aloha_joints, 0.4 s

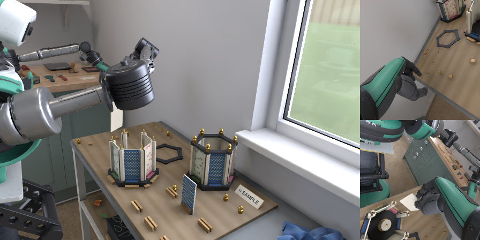R joints 114 17 -93 83 141 -79 -70, 400 77 301, -3 3 -100, -68 73 4, 0, tips 16 40 124, 22 56 123, 4 53 124, -10 40 66, -21 39 59. L joints 133 94 -116 104 102 -65 -20, 471 423 237, -1 0 -100, -88 48 1, 20, tips 15 -22 124, 15 -72 125, 6 -43 74, -9 -40 66, -22 -39 59. Torso joints 230. Base. Camera 119 -873 637, 46 80 -38, 87 -48 4
[2.328, 1.636, -2.029, 1.807, 1.783, -1.128, -0.357, 0.21, 0.015, -0.022, 0.124, 0.015, -0.072, 0.125, 0.006, -0.043, 0.074, -0.009, -0.040, 0.066, -0.022, -0.039, 0.059, 1.987, 0.305, -1.620, 1.452, 2.462, -1.376, -1.216, 0.00, 0.016, 0.040, 0.124, 0.022, 0.056, 0.123, 0.004, 0.053, 0.124, -0.010, 0.040, 0.066, -0.021, 0.039, 0.059, 0.230, 0.000, 0.000, 0.000]

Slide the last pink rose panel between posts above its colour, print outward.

[2.328, 1.636, -2.029, 1.806, 1.783, -1.128, -0.357, 0.20, 0.015, -0.023, 0.124, 0.015, -0.071, 0.125, 0.006, -0.043, 0.074, -0.009, -0.040, 0.066, -0.021, -0.039, 0.059, 1.972, 0.282, -1.625, 1.416, 2.451, -1.426, -1.258, 0.01, 0.017, 0.047, 0.122, 0.021, 0.052, 0.121, 0.004, 0.049, 0.122, -0.010, 0.040, 0.067, -0.021, 0.039, 0.059, 0.230, 0.000, 0.000, 0.000]
